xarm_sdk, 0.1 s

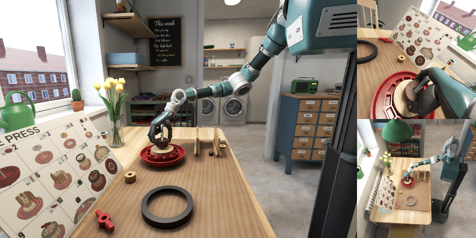R 557 -56 853, -12 18 -98, 75 66 2, 49, tips 16 14 124, 24 78 125, 6 77 125, -11 43 56, -22 41 51. Base. Camera 253 612 1136, 31 -92 -24, -95 -31 -1
arm.set_servo_cartesian([556.7, -56.5, 853.2, 178.6, -12.3, 131.7])
arm.set_gripper_position(430)
arm.move_thumb(15.7, 14.2, 124.0)
arm.move_index(23.6, 78.1, 125.3)
arm.move_middle(5.9, 77.2, 125.0)
arm.move_ring(-10.5, 42.6, 55.9)
arm.move_little(-21.9, 41.4, 50.7)
base.move(0.0, 0.0, 0.0)

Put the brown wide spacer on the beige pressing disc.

arm.set_servo_cartesian([556.8, -56.1, 851.9, 178.6, -12.3, 131.6])
arm.set_gripper_position(415)
arm.move_thumb(15.7, 13.0, 124.0)
arm.move_index(23.7, 79.0, 125.3)
arm.move_middle(5.9, 78.2, 124.9)
arm.move_ring(-10.8, 42.9, 55.6)
arm.move_little(-21.2, 40.9, 51.5)
base.move(0.1, 0.0, 0.0)
